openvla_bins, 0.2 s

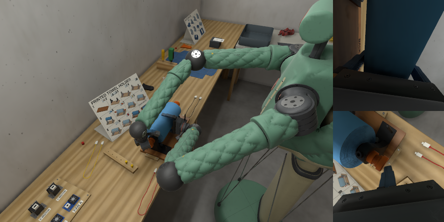R -112 203 1236, 13 52 84, 36 76 -53, 0. L -18 68 1394, -92 -26 30, 0 -75 -66, 110. Base. Camera 1098, -1 -75 -67

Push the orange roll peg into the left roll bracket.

130 125 130 128 128 128 0 128 128 128 128 128 128 255 128 128 128
